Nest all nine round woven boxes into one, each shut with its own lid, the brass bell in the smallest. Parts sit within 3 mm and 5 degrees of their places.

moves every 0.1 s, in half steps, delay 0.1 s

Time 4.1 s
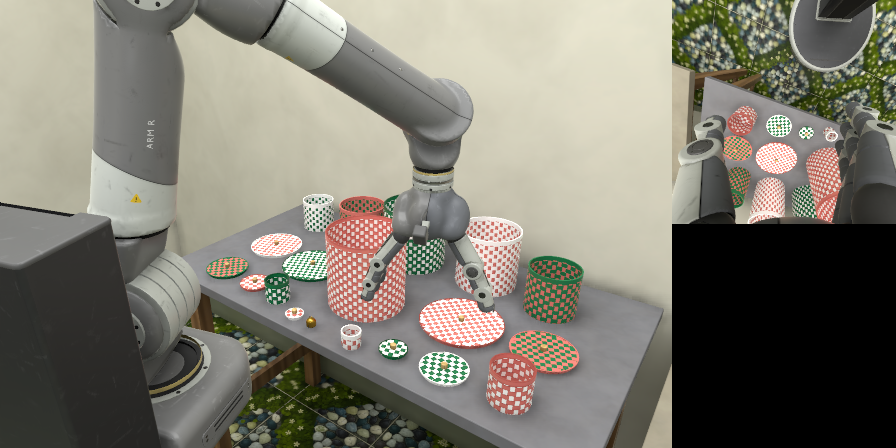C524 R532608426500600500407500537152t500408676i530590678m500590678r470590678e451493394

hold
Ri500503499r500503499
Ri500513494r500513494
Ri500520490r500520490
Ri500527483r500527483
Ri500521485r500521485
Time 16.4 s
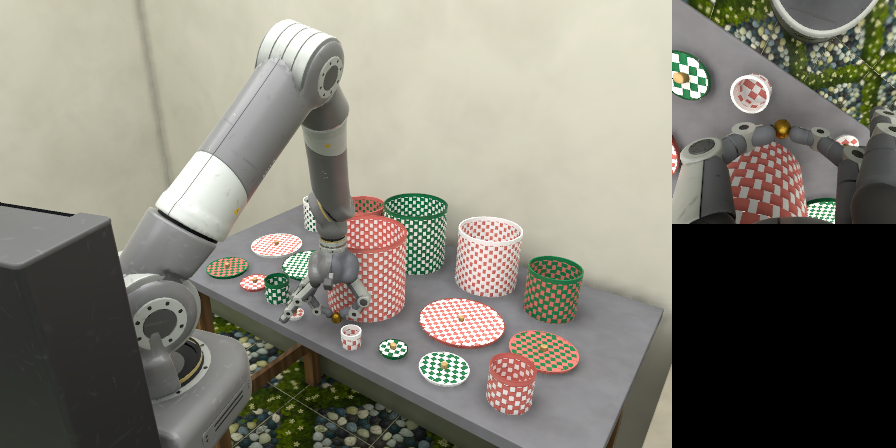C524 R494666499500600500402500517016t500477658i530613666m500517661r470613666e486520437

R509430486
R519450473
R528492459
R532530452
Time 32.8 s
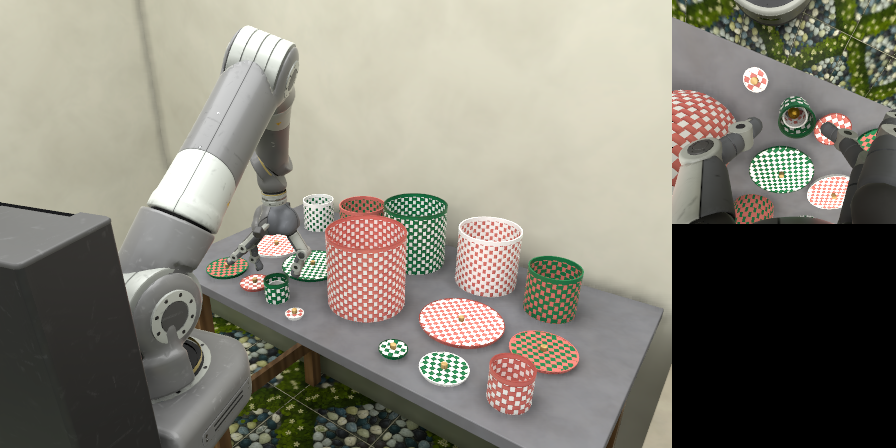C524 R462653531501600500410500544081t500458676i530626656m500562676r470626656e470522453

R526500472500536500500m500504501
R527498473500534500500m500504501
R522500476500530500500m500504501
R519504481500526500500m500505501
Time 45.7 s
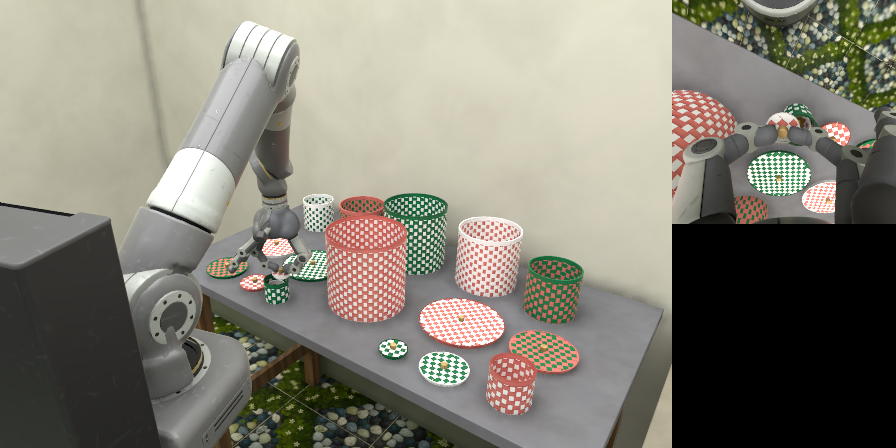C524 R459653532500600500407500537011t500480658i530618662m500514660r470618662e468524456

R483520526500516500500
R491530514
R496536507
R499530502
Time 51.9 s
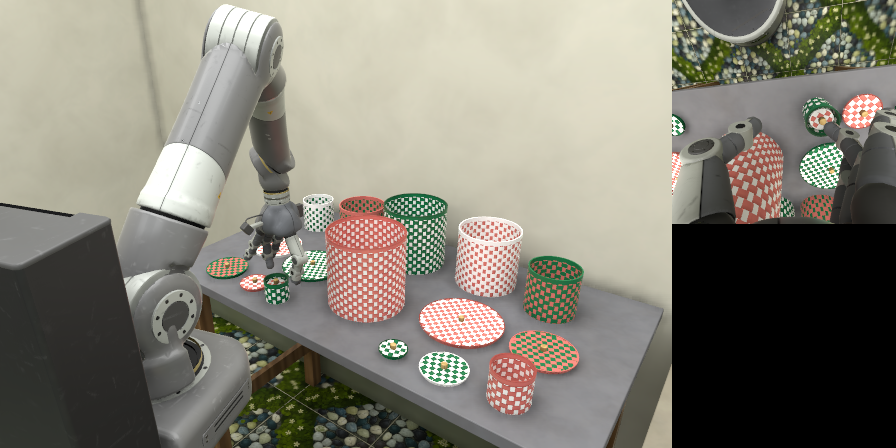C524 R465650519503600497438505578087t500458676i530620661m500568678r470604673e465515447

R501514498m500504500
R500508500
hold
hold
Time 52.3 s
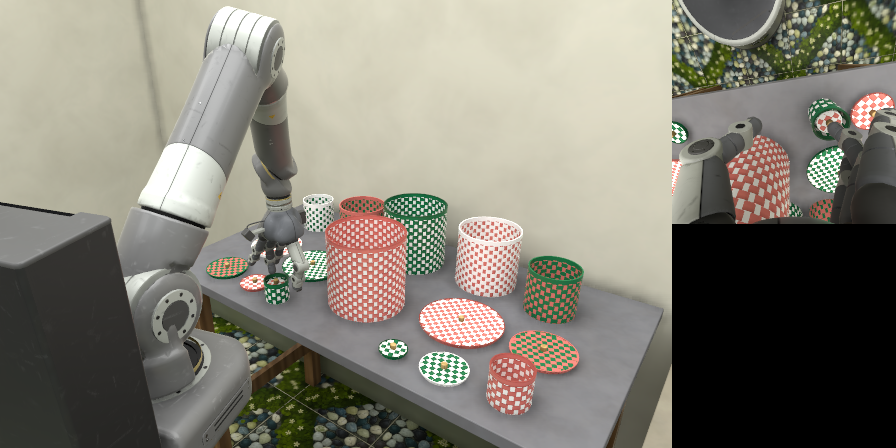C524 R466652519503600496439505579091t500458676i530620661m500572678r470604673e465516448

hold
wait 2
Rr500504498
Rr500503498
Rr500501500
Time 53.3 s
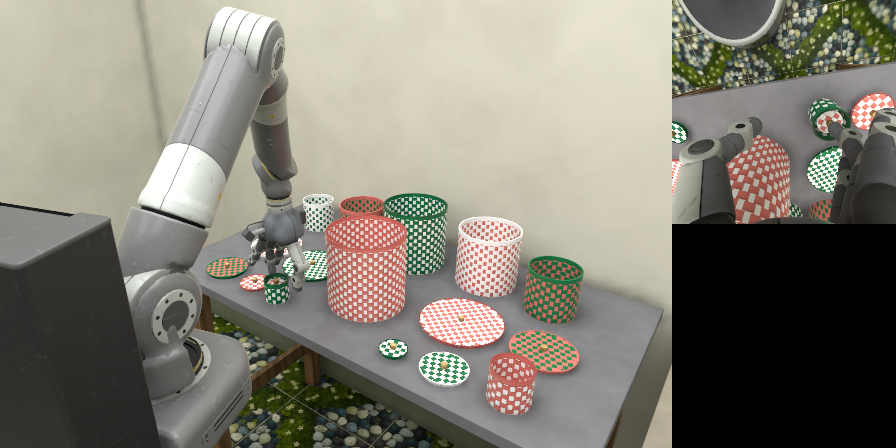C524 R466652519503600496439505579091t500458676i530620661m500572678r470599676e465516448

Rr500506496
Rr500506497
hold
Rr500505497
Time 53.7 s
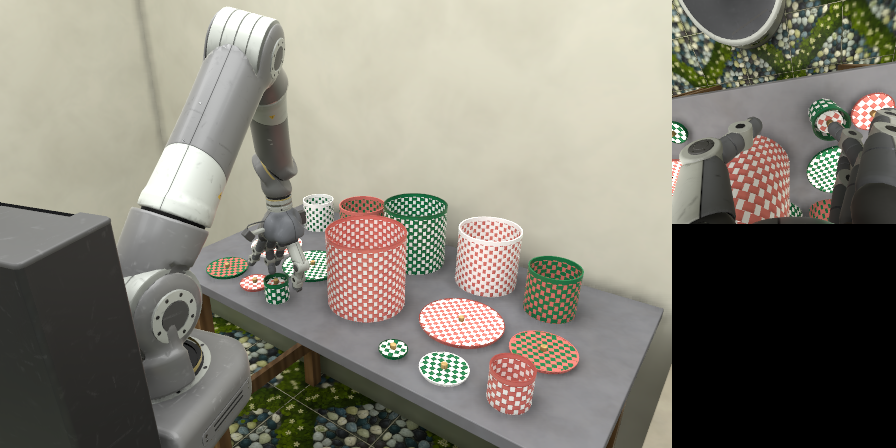C524 R466652519503600496439505579091t500458676i530620661m500572678r470603673e465516448

Rr500497502
Rm500504500r500500499
Rr500498501
Rr500503498
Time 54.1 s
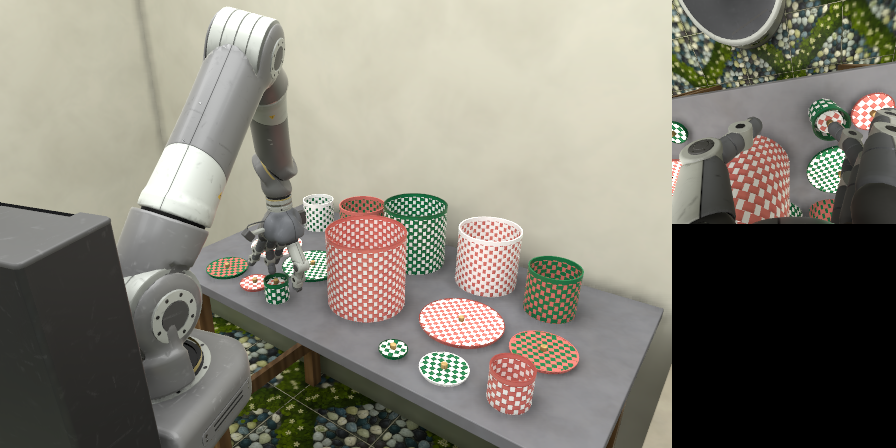C524 R466652519503600496439505579093t500458676i530620661m500574678r470603673e465516448

Rr500506496
Rm500501500r500506496
hold
Rr500505497
hold
Rr500504498
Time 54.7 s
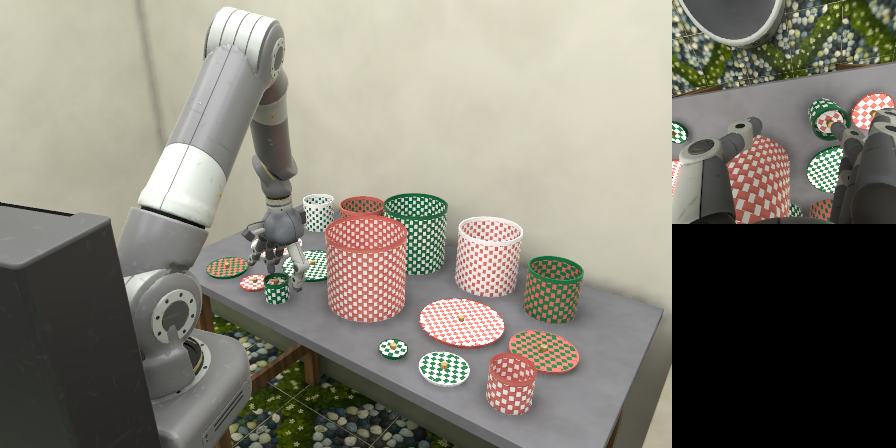C524 R466652519503600496439505579095t500458676i530620661m500576678r470604673e465516448

Rr500500499
Rr500498501
Rr500494503
Rr500491505
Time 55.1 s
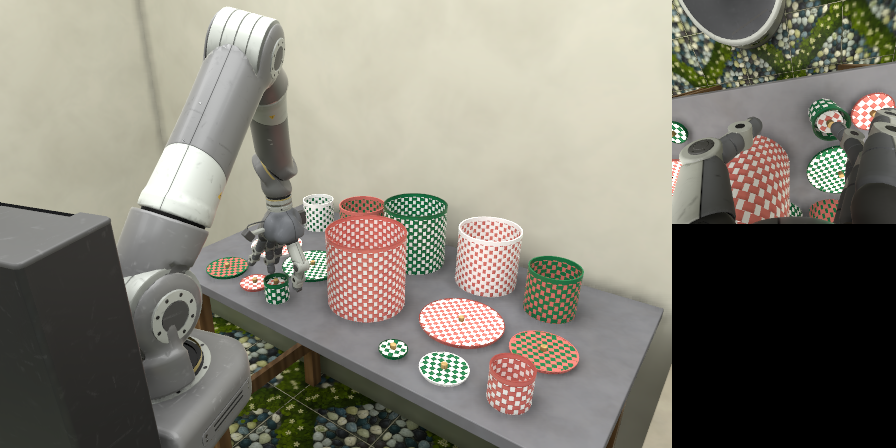C524 R466652519503600496439505579095t500458676i530620661m500576678r470604672e465516448

Rr500497501
Rr500494503
Rr500495502
Rr500493503
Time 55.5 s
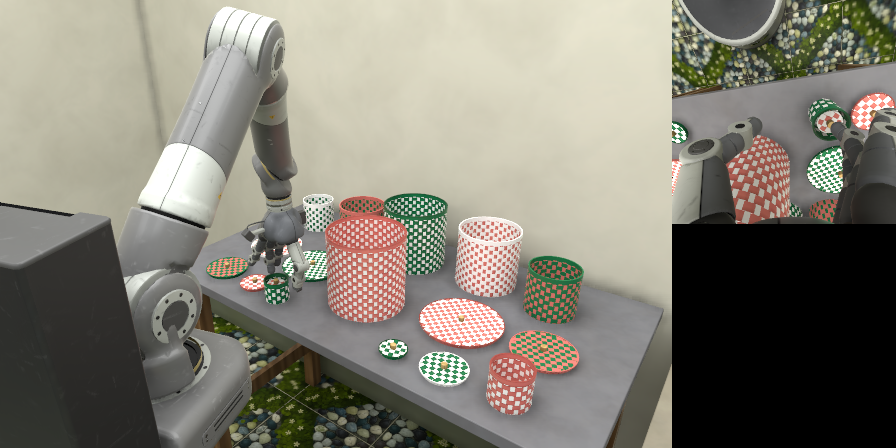C524 R466652519503600496439505579095t500458676i530620661m500576678r470596676e465516448

hold
Rr500497501
hold
hold
hold
hold
Rm500496500
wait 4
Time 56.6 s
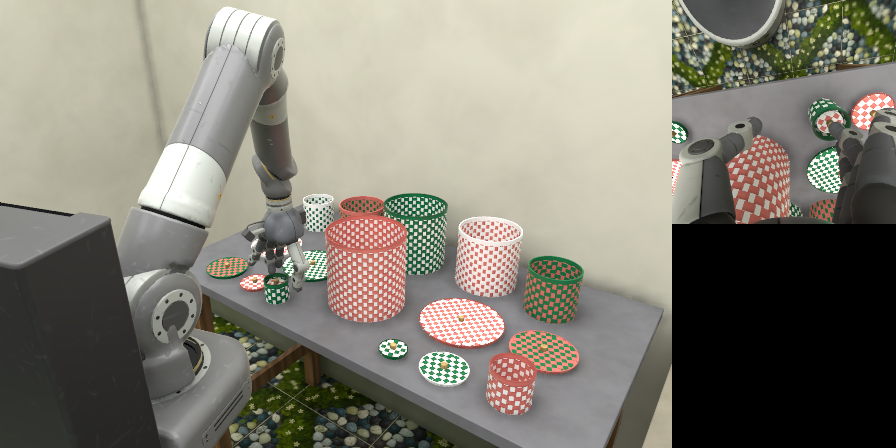C524 R466652519503600496439505579092t500458676i530620661m500573678r470591678e465516448

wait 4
R500512500
R500524500498498499500
R500528500
R500524500
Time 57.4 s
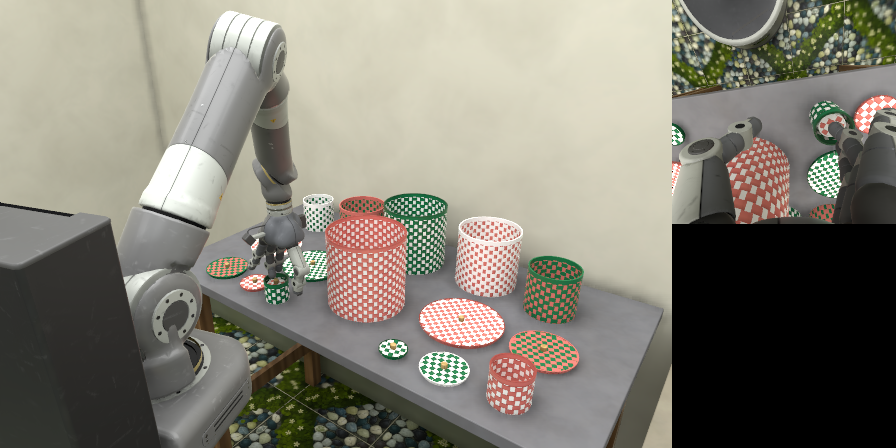C524 R466656519504600495438506578092t500458676i530620661m500573678r470591678e466519451

R500520500
R500518500
R500512500
R500506500
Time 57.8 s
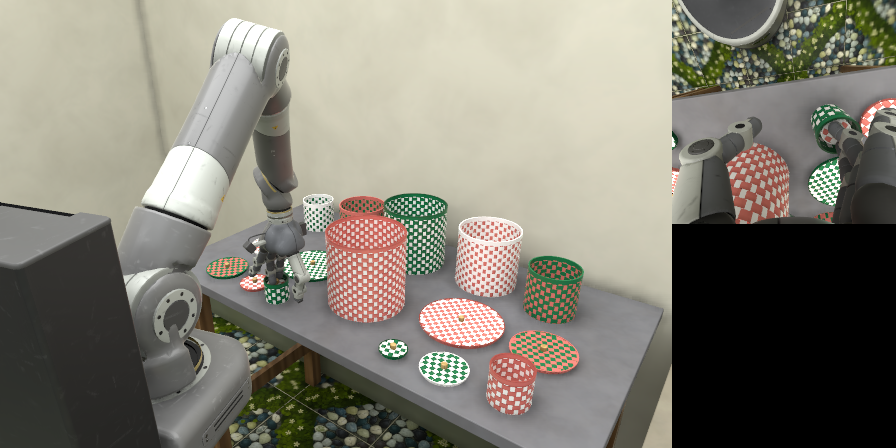C524 R466660519504600495438506578092t500458676i530620661m500573678r470591678e466521453

hold
hold
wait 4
R501498498
hold
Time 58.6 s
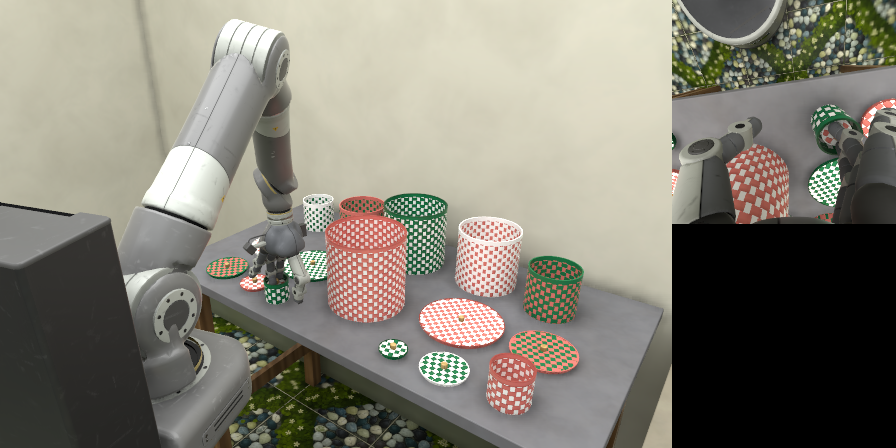C524 R466660519504600496438506578092t500458676i530620661m500573678r470591678e466521453

hold
hold
Rm500487501
hold
Rm500488501
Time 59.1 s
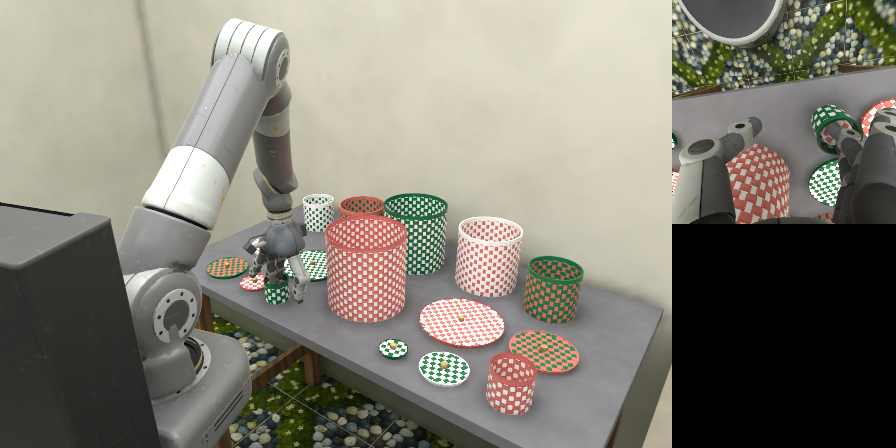C524 R466660519504600496438506578086t500458676i530620661m500566679r470591678e466520453

Rm500487500
Rm500484500r500502498
Rm500484500r500505497
Rm500484500r500510495
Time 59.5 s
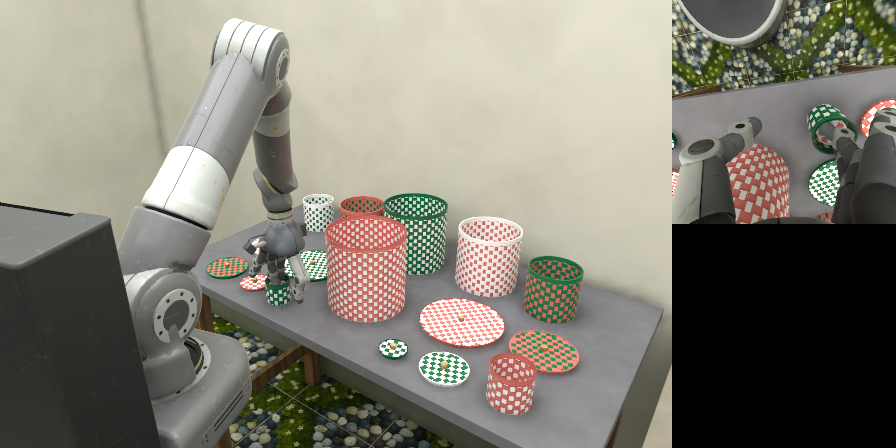C524 R466660519504600496438506578077t500457676i530620661m500558679r470584680e466520453

Rm500485500r500515494
hold
hold
R500492500
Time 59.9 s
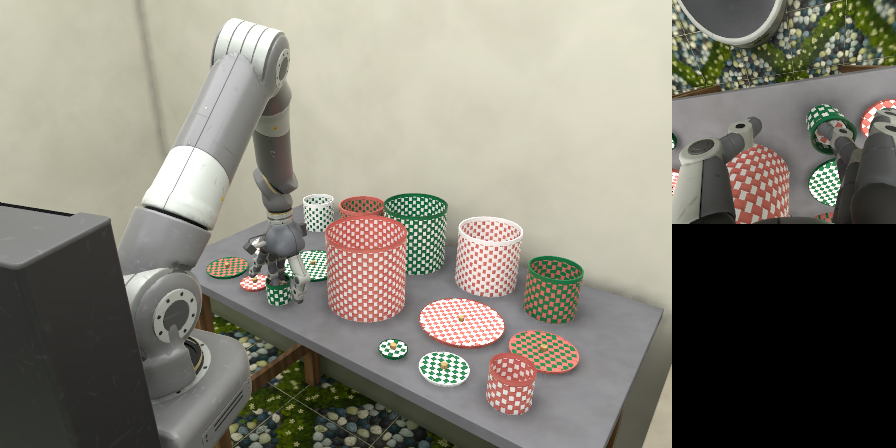C524 R466660519504600496438506578077t500457676i530620661m500558679r470585680e466520453

R500486500
R500484500
R500486500
R500490500
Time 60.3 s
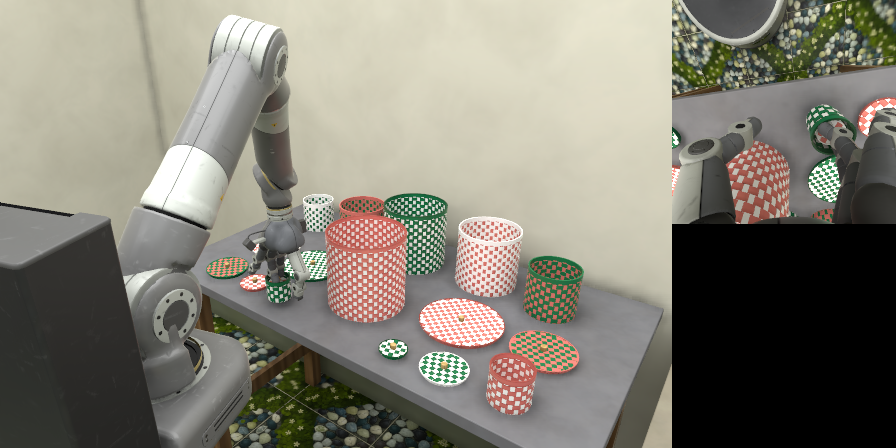C524 R466657519504600496438506578077t500457676i530620661m500558679r470585680e466519451

hold
hold
hold
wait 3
R500482500
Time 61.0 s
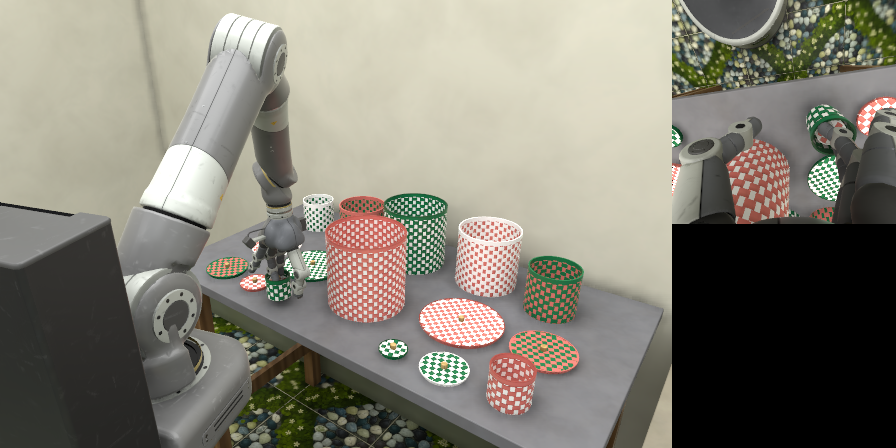C524 R466657519504600495438506578077t500457676i530620661m500558679r470585680e466519451

R503462497
R511442491
R520428483
R531418476499500502500
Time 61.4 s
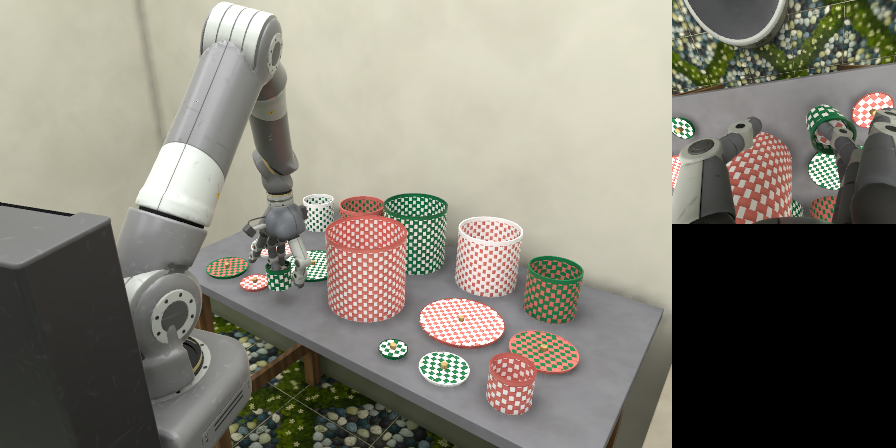C524 R468645517504600496438506578077t500457676i530620661m500558679r470585680e464512444

R541412469
R547412465
R548412463
R548412463
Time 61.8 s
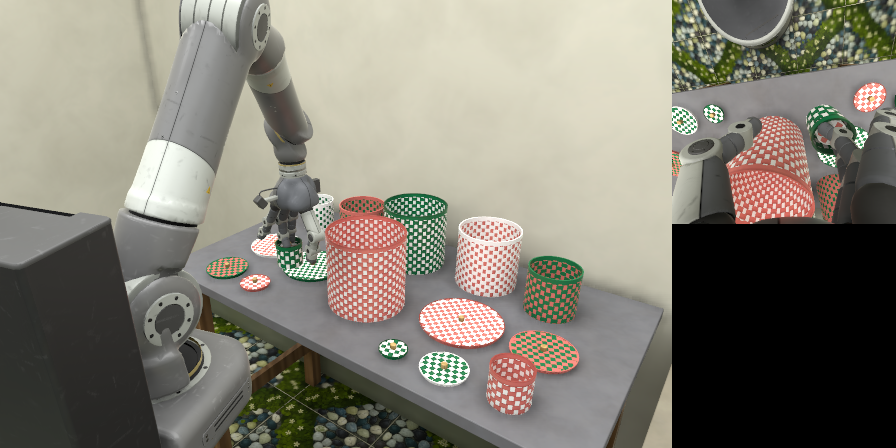C524 R476628510503600496438505578077t500457676i530620661m500558679r470585680e462505433

R550412463
R550414463
R550418461
R561440454
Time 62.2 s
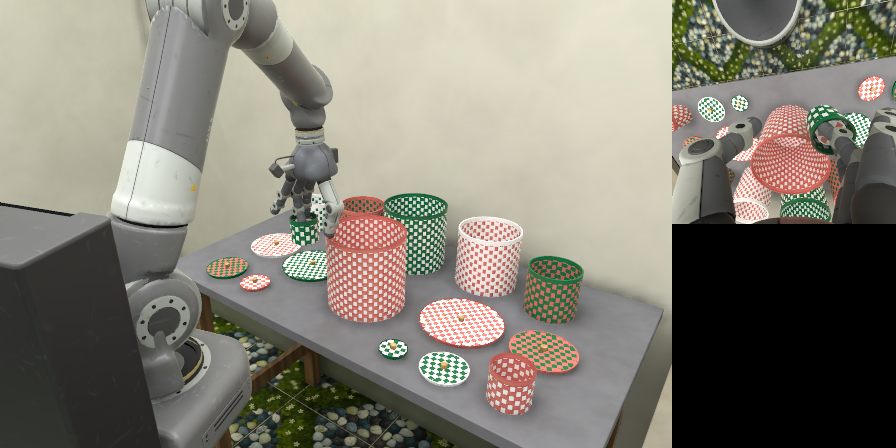C524 R488606500503600496438505578077t500457676i530620661m500558679r470585680e456498418

R575466444499500502500
R583486438
R583496436
R581500436
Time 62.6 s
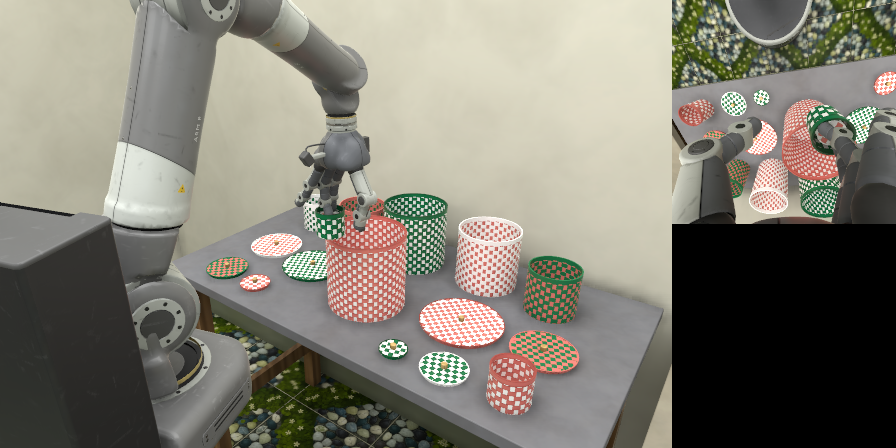C524 R504601489502600496438504578077t500457676i530620661m500558679r470585680e455496412

R584506434
R583516436500502500500
R581526438
R579530437
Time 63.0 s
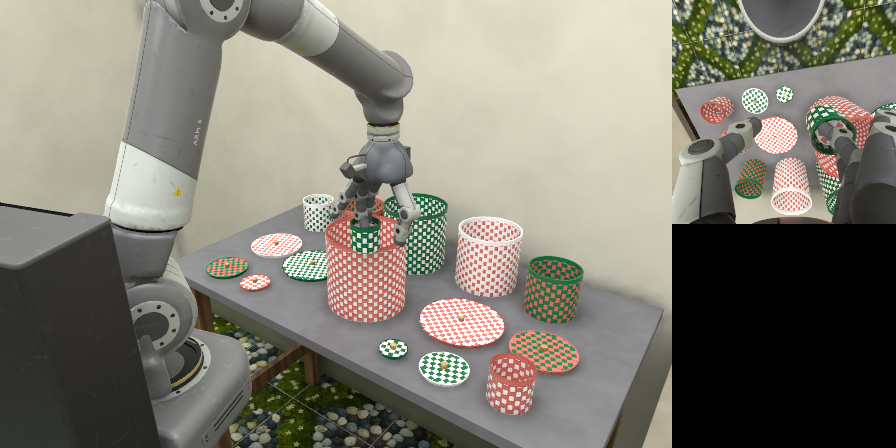C524 R524605473501600497438504579077t500457676i530620661m500558679r470585680e461497409

R578532439e539512489
R580532440
R579532437
R579532437
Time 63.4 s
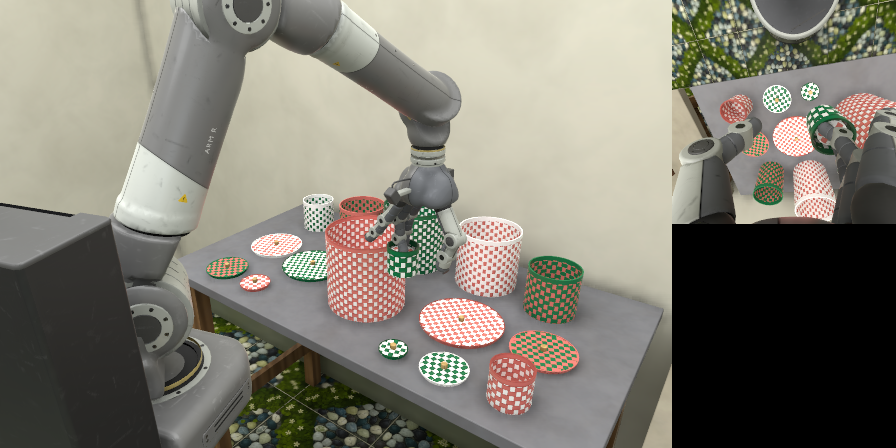C524 R542612459501600496438504579077t500457676i530620661m500558679r470585680e470500407

R578530439
R579532437
R578530439503500499500
R578530439
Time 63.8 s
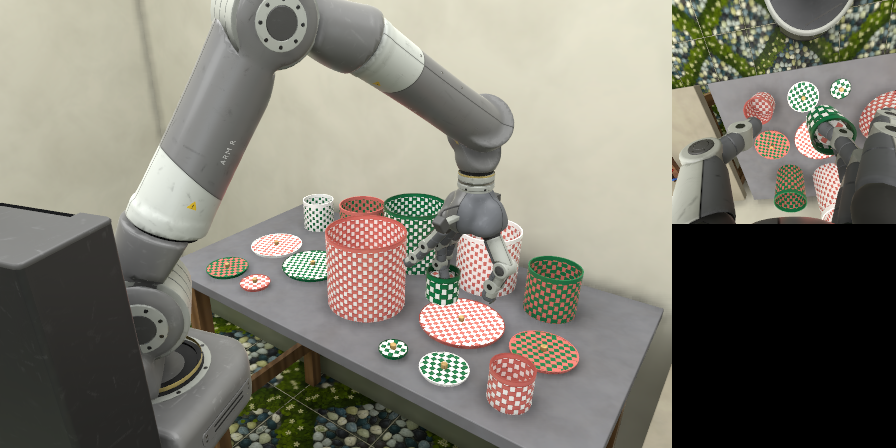C524 R560619445501600497438503579077t500457676i530620661m500558679r470585680e481506405

R579532437500500500500
R578532439
R575530442
R562532451
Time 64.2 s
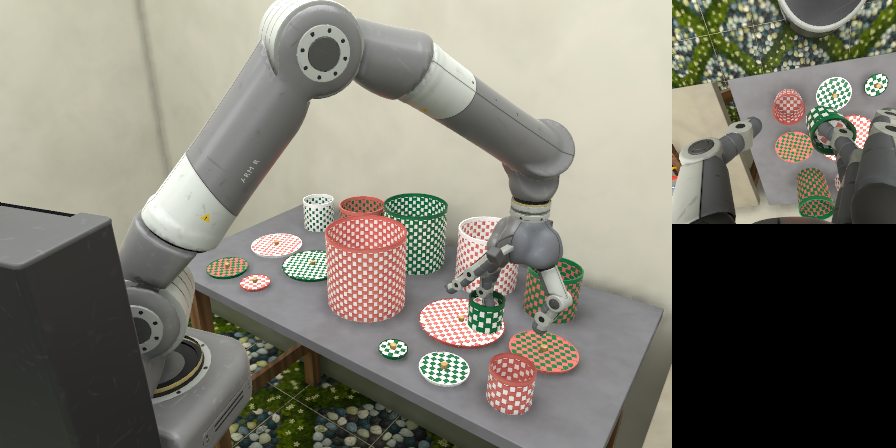C524 R577626431500600497438502578077t500457676i530620661m500558679r470585680e494514402

R548534461
R533536477
R519538487
R506532494
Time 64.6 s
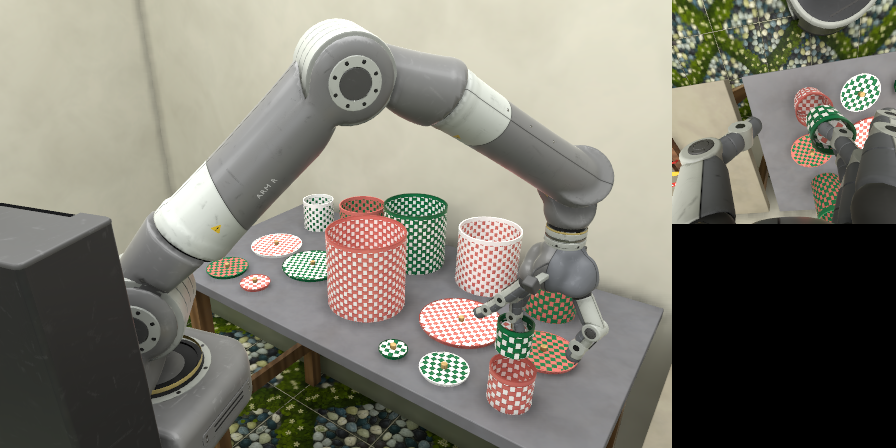C524 R585633425500600497438503579077t500457676i530620661m500558679r470585680e500519400

R501526498
R500516500
R500508500
R500502500
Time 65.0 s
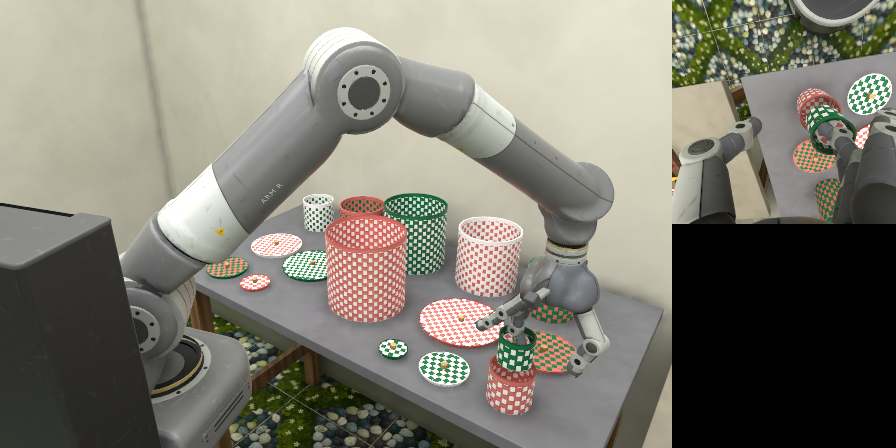C524 R586639425501600497438503579077t500457676i530620661m500558679r470585680e503522400

hold
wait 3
R497512497
R496526494502500501500
R497540495
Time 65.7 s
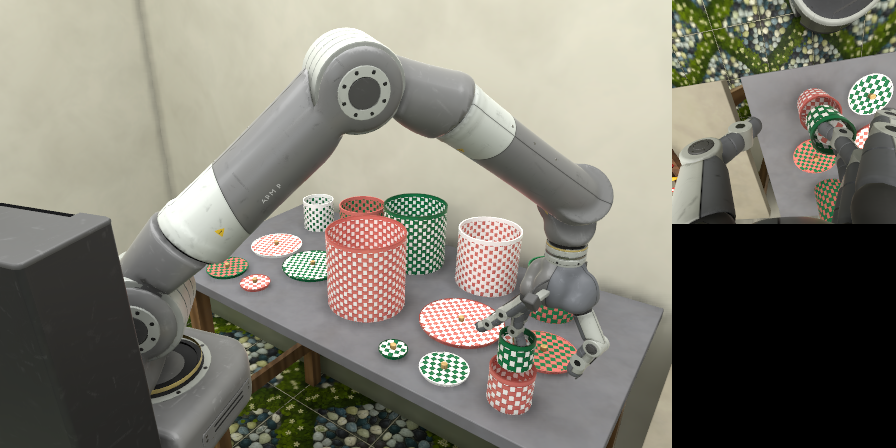C524 R585641424501600497438503579077t500457676i530620661m500558679r470585680e504522400

R499548496
R501558498
R501560498
R501546498
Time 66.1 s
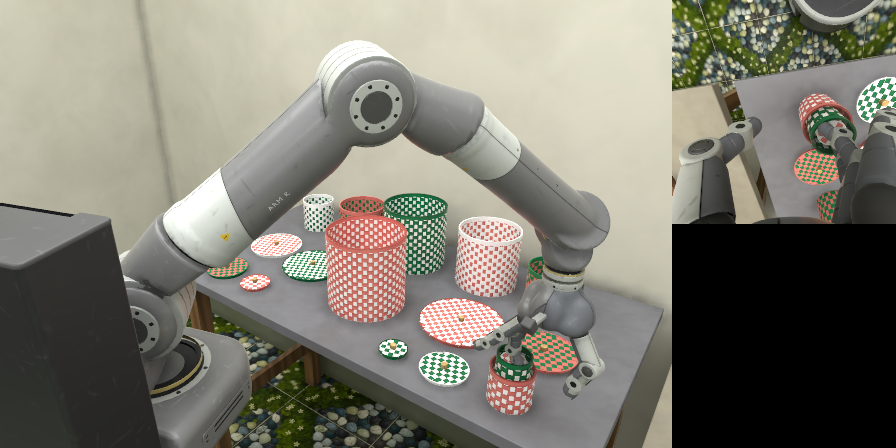C524 R585652423501600498438502579077t500457676i530620661m500558679r470585680e508528400

R499528497501500498500
R498514499
R500508500
hold
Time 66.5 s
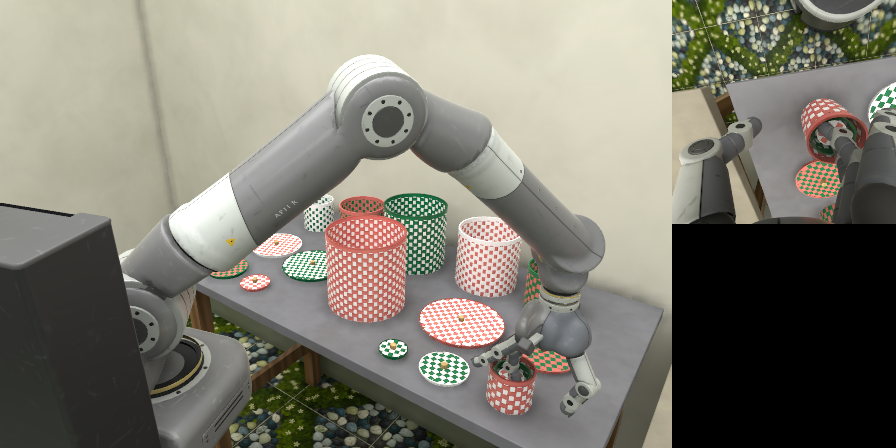C524 R585658423501600498438502579077t500457676i530620661m500558679r470585680e510530400

R500500500
hold
hold
hold
R500504500
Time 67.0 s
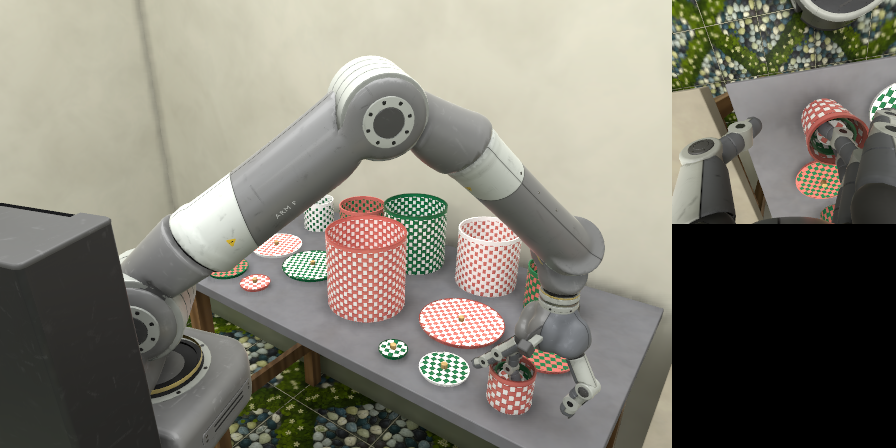C524 R585659423501600498438503579077t500457676i530620661m500558679r470585680e510530400

R500508500
R500508500
hold
hold
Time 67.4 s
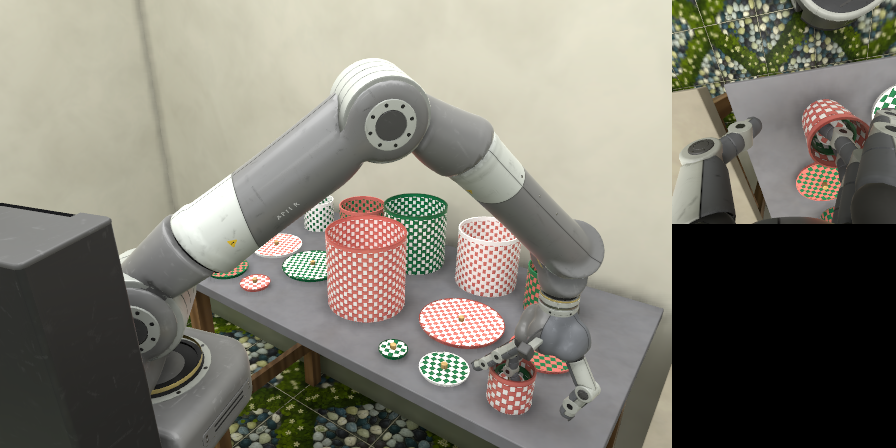C524 R585660423501600498438502579077t500457676i530620661m500558679r470585680e510530400

Ri500501499m500499500r500503499
hold
Ri500501499m500499500
Ri500501499r500503499
Ri500501499
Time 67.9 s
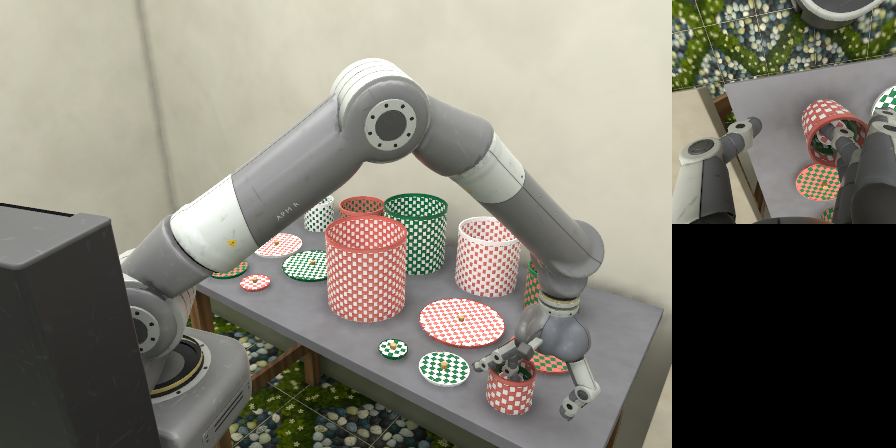C524 R585660423501600498438502579079t500457676i530616664m500559679r470585680e510530400

Ri500501499
Ri500501499m500503500r500501499
Ri500501499
Ri500501499r500501500
Ri500501499m500503500
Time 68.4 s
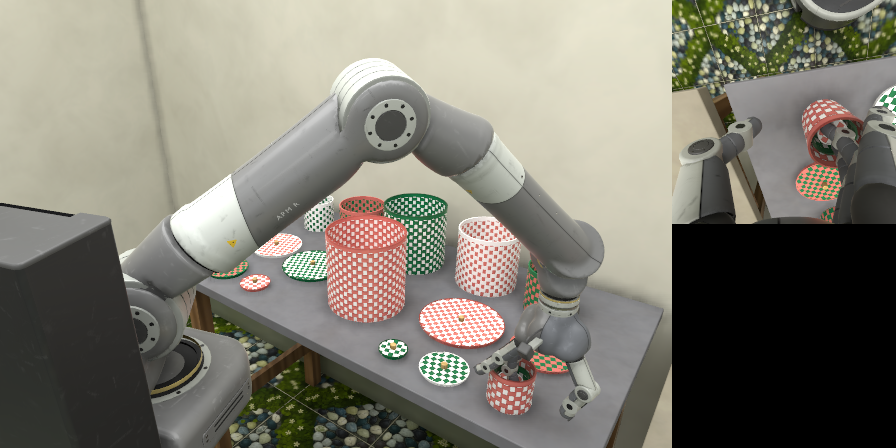C524 R585660423501600498438502579081t500457676i530613667m500562679r470585679e510530400

Ri500501499
Ri500501499m500503500
Ri500501499
Ri500501499m500502500
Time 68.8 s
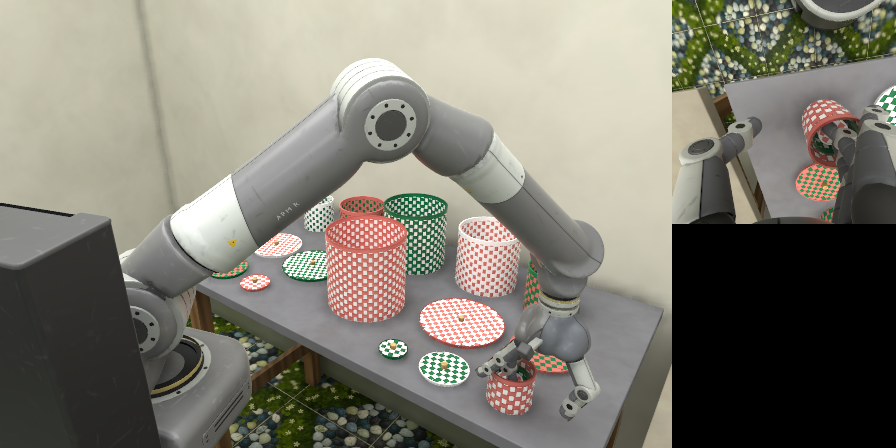C524 R585660423501600498438502579084t500458676i530608670m500565679r470586680e510530400

Ri500501499m500502500
Rt500501500i500501499
Ri500501499
Ri500501499m500501500
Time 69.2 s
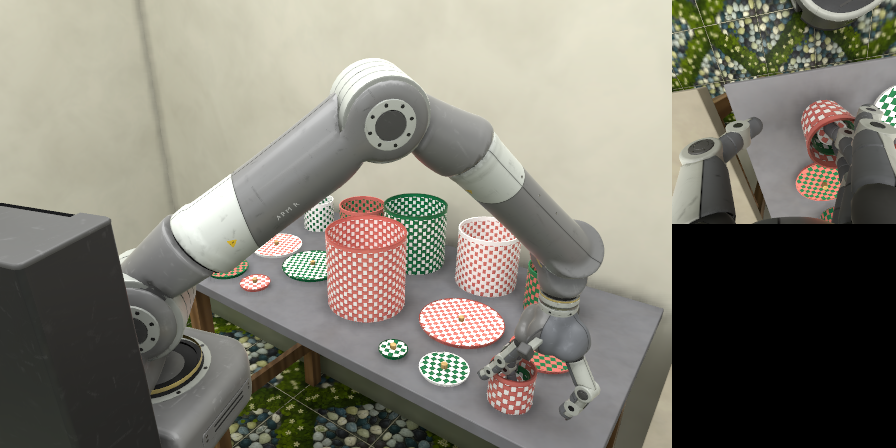C524 R585660423501600498438502579084t500459675i530603673m500566679r470586680e510530400

Ri500501499
Ri500501499
Ri500501499
R500498500t500502499i500506496
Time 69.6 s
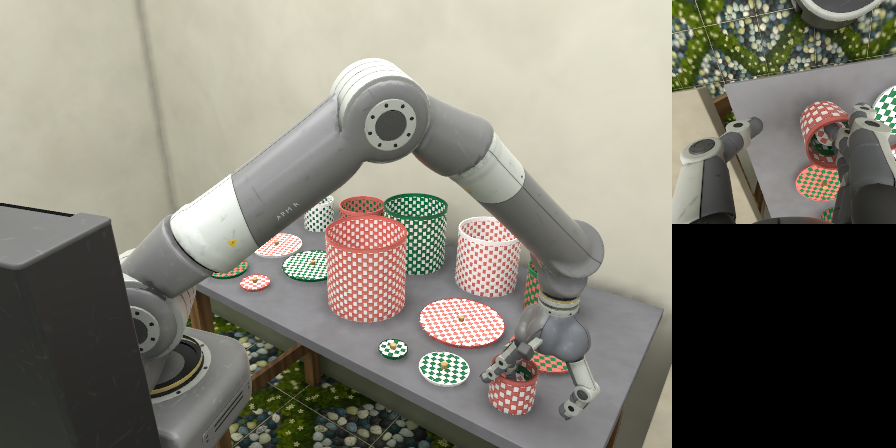C524 R585660423501600498438502579085t500459676i530597677m500567679r470586680e510530400

R500488500i500506497
R500478500
R500472500i500506497
R500470500i500506496m500501500
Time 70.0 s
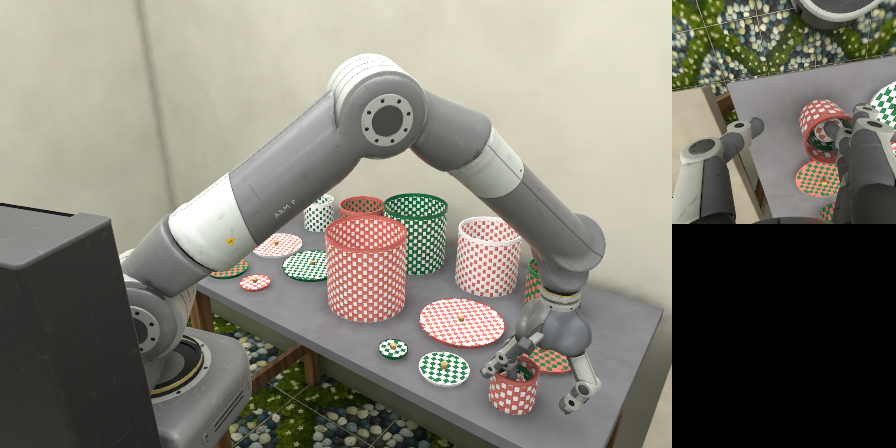C524 R585656423502600498438503579083t500461675i530601675m500567679r470586680e509528400

R500472500i500506496m500501499
R500478500i500506496m500501499
R500486500i500509494m500501499
R500494500i500509493
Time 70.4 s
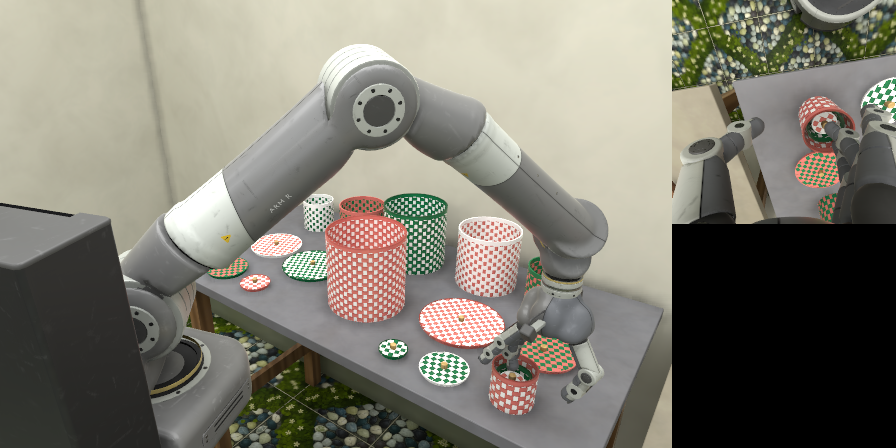C524 R585651423501600498438503579083t500461675i530609670m500568678r470586680e507526400

Ri500509494
Ri500509493
hold
Rt500499500
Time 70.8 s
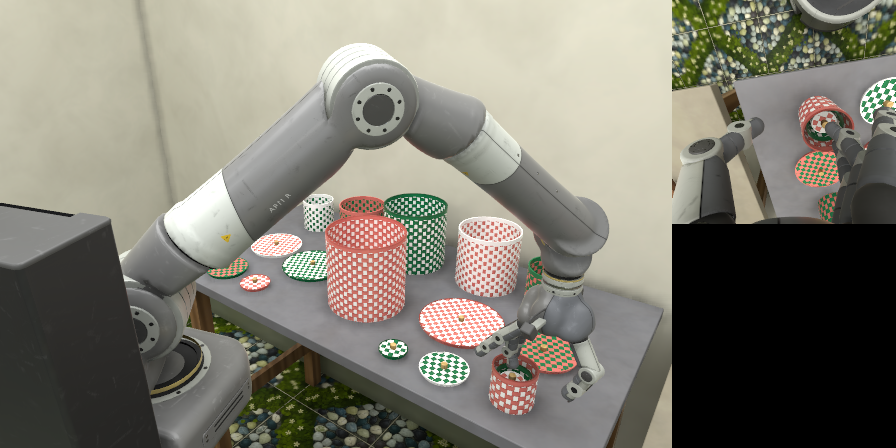C524 R585651423501600498438502579084t500460675i530619662m500568678r470586680e507526400

Rt500497501
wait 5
Rt500474500i500504496m500497500r500532483
Rt500465500m500506500
Rt500463499m500513500
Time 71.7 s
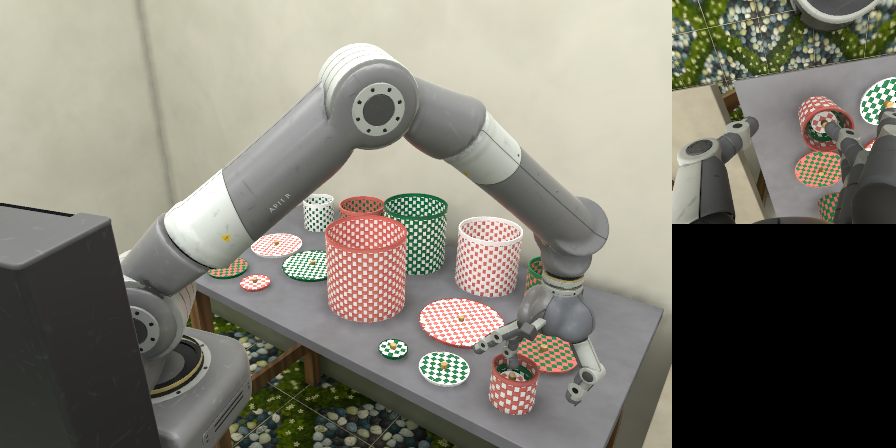C524 R585651423501600498438502579098t500446677i530622659m500567678r470603672e507526400

Rt500467498m500520500r500515489
Rt500482500m500513501
Rt500491500m500507500
Rm500504500
